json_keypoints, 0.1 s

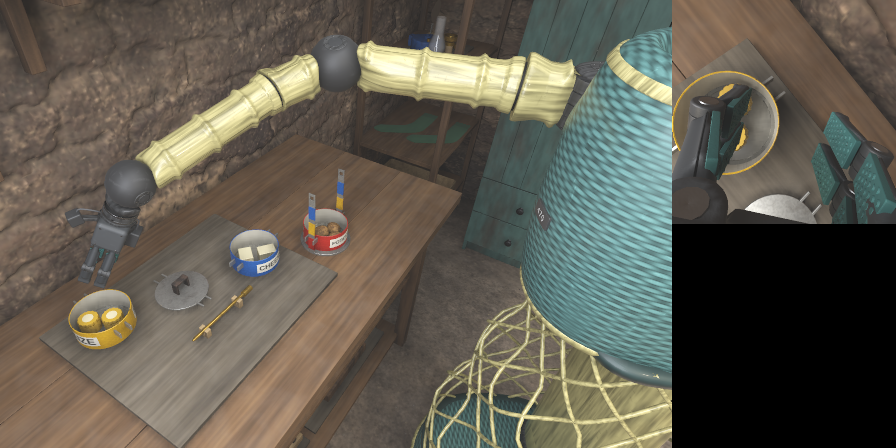R 1040 -10 142, 47 7 -88, 13 -99 -1, 65. Base. Camera 534 633 824, 2 -77 -63, -100 -6 4
{"arm": {"points": [983.2, -18.3, 247.7, 1034.7, 32.1, 142.8, 1045.6, -51.8, 141.9]}, "base": [0.0, 0.0, 0.000]}

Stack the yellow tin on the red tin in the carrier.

{"arm": {"points": [983.4, -17.6, 242.3, 1034.9, 32.6, 137.5, 1045.7, -50.9, 136.6]}, "base": [0.2, 0.0, 0.000]}
